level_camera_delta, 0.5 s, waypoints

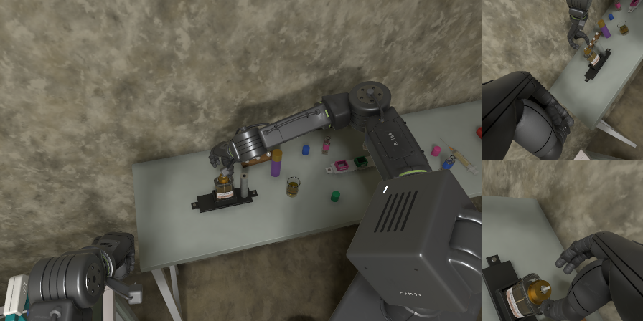R -53 856 666, 0 100 0, -67 0 74, 43, tips 13 12 104, 20 66 105, 5 67 106, -8 34 55, -18 32 50. L -200 646 280, 0 100 0, -9 0 -100, 0, tips 17 -37 67, 14 -40 105, 5 -37 63, -8 -34 56, -18 -33 50. Base. Camera 1902, 0 78 63, 100 0 0

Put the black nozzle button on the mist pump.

R499500499500500500501t500500500i500499500m500500500r500500501l501500499 L499501499500500500500t500500500i500500501m500500501r500500500l501500500 B500497483
